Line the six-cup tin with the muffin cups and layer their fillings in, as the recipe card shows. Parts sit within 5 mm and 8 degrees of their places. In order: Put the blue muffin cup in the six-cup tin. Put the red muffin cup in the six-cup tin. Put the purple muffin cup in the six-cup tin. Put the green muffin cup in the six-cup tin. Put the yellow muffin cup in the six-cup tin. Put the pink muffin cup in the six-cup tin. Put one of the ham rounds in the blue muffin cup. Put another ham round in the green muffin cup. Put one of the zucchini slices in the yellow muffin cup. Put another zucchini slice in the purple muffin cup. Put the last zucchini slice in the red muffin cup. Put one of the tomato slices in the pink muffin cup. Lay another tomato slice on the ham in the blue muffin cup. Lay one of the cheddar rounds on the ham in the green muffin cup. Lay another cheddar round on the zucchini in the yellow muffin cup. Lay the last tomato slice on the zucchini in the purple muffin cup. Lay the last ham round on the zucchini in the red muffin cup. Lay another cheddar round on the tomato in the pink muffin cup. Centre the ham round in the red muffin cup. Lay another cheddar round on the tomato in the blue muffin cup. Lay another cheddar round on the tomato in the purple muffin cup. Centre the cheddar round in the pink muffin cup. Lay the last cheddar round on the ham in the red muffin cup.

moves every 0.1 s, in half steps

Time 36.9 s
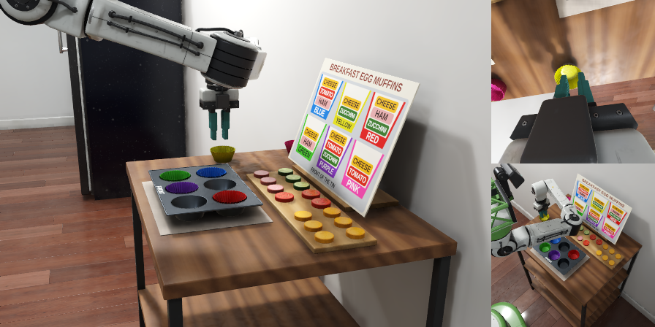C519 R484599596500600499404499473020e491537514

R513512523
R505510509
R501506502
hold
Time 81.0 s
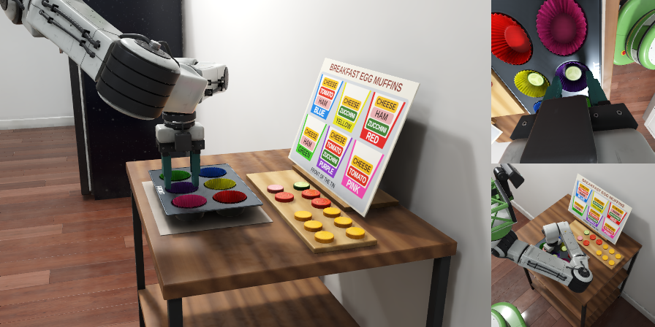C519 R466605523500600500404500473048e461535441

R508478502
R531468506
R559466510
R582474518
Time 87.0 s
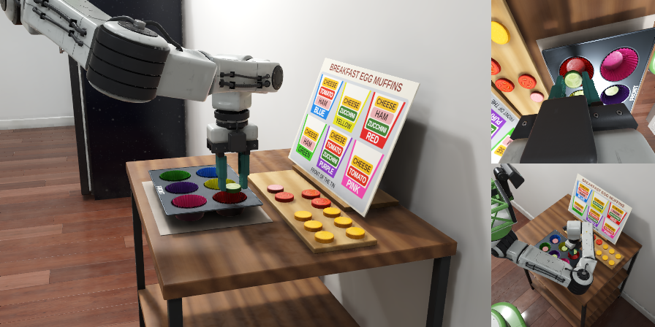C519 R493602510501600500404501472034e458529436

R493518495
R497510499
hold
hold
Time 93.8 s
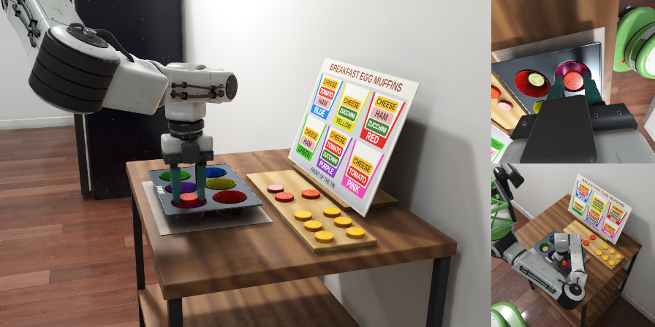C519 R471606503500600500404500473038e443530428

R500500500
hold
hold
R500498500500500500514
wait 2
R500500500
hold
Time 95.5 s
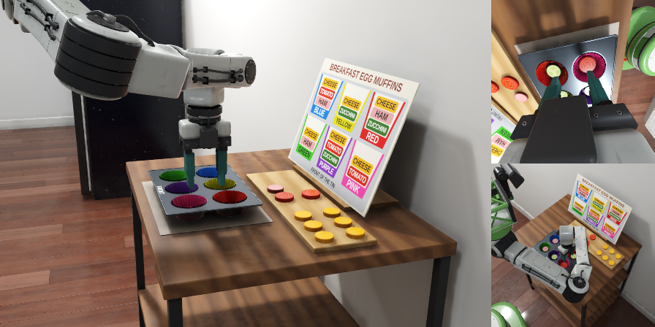C519 R480599506500600500404500473052e450526430

R598492531
R599498533
R599500533
R601500532
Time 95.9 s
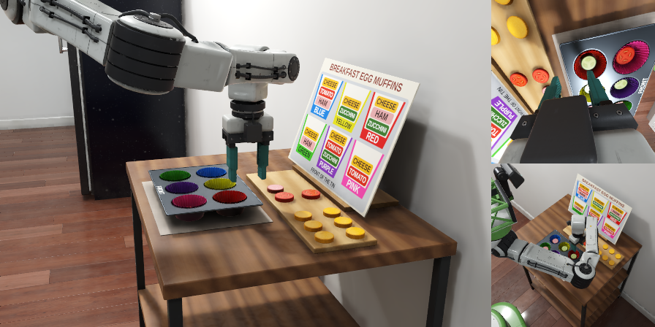C519 R504598514500600500404500473052e464527440

R601500532
R601498532
R597502530
R589506527e543510559
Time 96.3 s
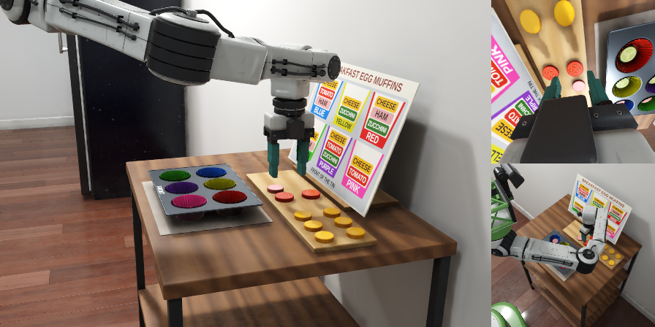C519 R525599520500600500404499473052e476526453

R576512524e534512552
R558520517
R538522511
R519520505
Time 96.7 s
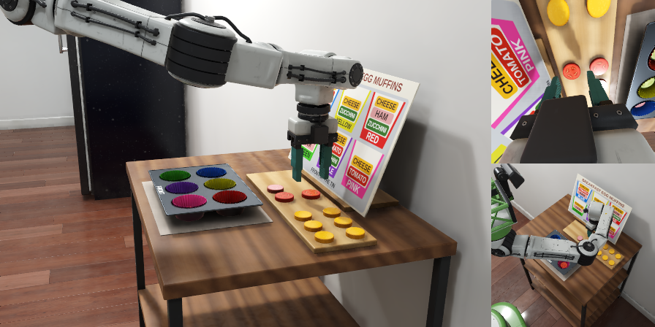C519 R536602524500600500404500473052e482528463

R506514503
hold
hold
hold
R499510498
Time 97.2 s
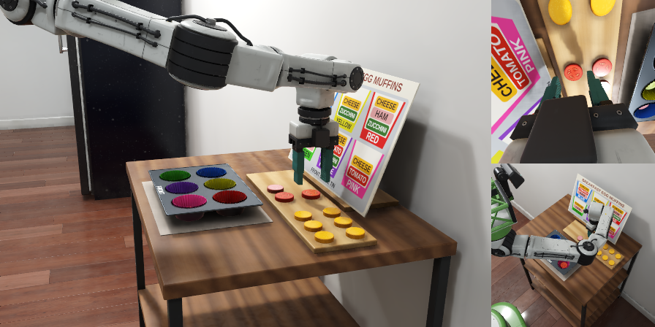C519 R536604524500600500404500473052e482529464

R499522498
R499530498
R500532500
R500526500
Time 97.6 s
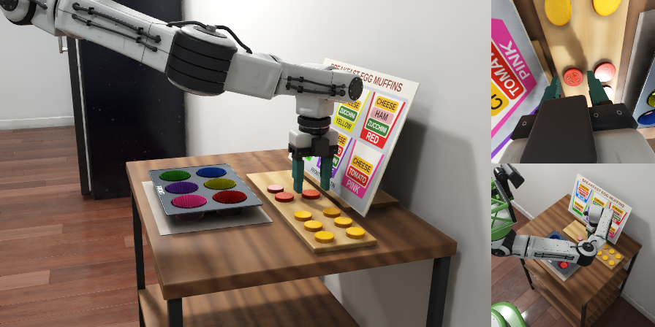C519 R536610524500600500404500473052e482532465

R500514500
R500506500
hold
hold
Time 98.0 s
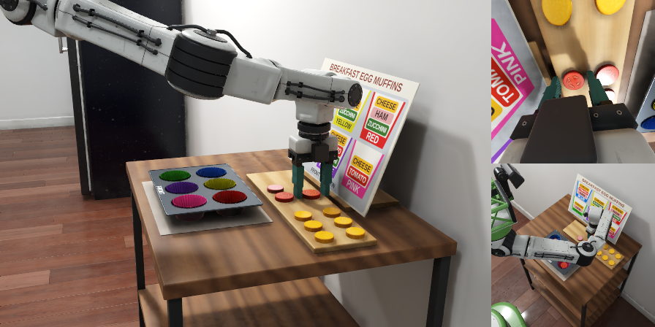C519 R536612524500600500404500473052e482533465

R500498500500500500486
hold
hold
hold
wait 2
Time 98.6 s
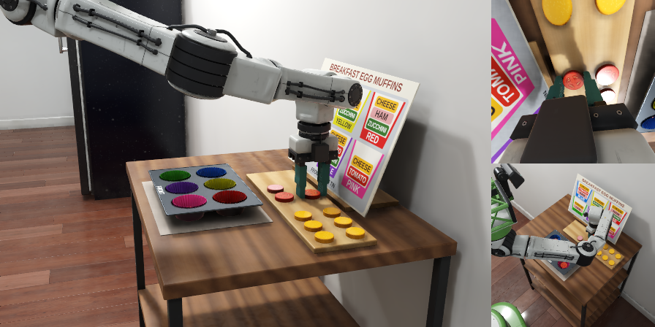C519 R536612524500600500404500473040e482533465

R497498499
R497488499
R498476501
R488458507500500500497
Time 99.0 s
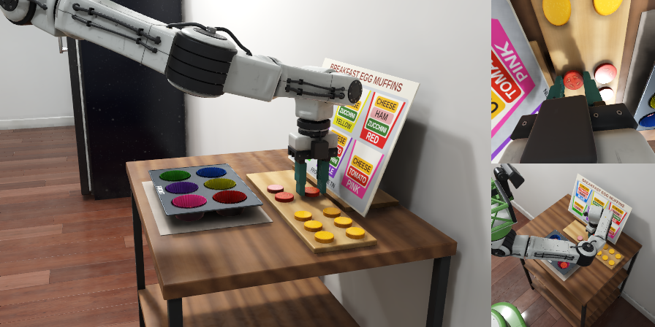C519 R536609524500600500404500473038e482532464

R472446511500500500490
R446450522500500500490
R421466536501500502490
R408484541e490504487
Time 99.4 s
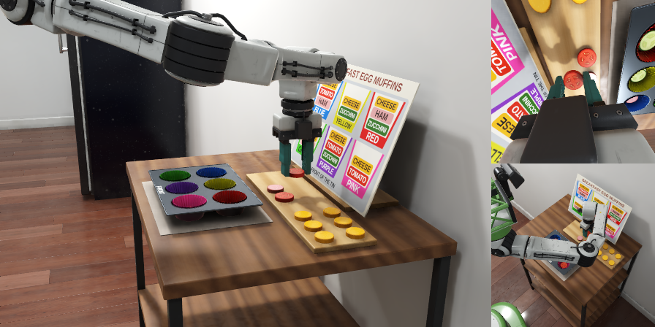C519 R525600529500600500404500473037e481527460

R405494543e492512493
R423498535500500500509
R460500518
hold
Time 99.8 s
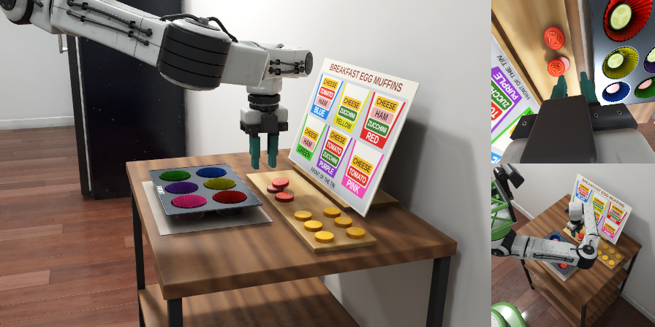C519 R510599535501600500404501473028e480529459

hold
hold
hold
R504500500500508500514
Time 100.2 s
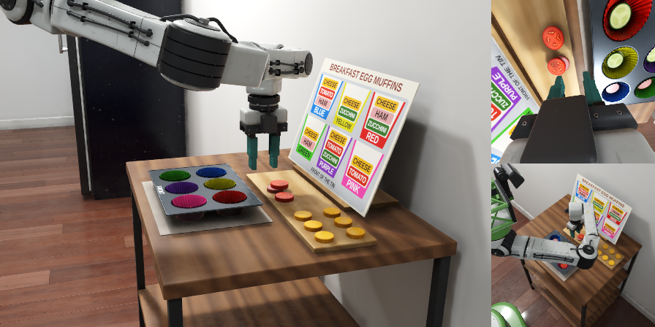C519 R510599535500600500404500473038e480529459

R511498499500518500500
R513498499500526500500
R511500499500532500500
R509500500500536500500
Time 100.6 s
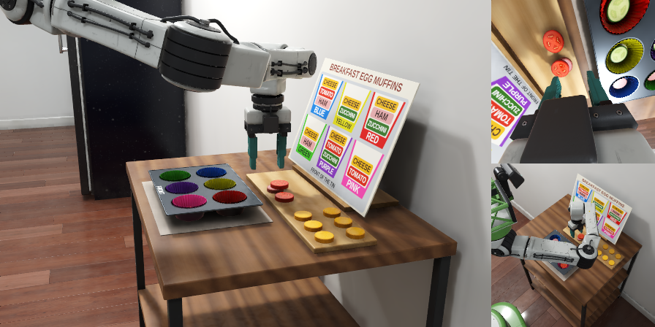C519 R512599535500600500400500490052e480530460

R511498499500536500500
R511498499500536500500
R509500500500534500500
R509500500500534500500
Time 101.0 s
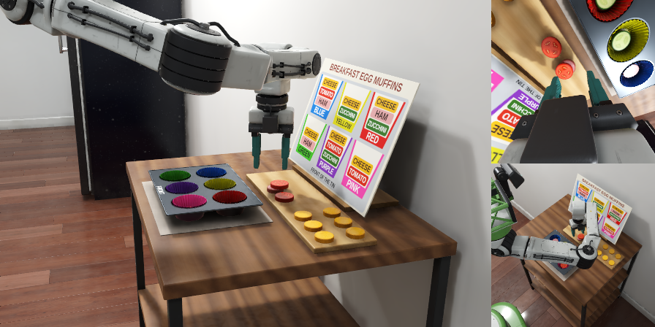C519 R515599535500600500401500517052e480531461

R510500501500536500500
R512500500500536500500
R509500500500534500500
R509502500500534500500e498514504
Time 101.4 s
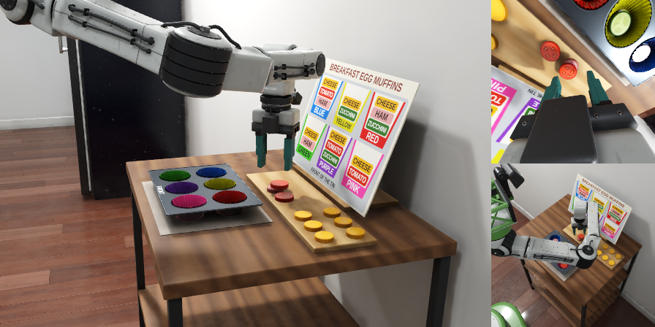C519 R517599535500600500408500539052e480532461

R509502500500536500500
R509504500500536500500
R509504500499534498500
R506508499500526500500
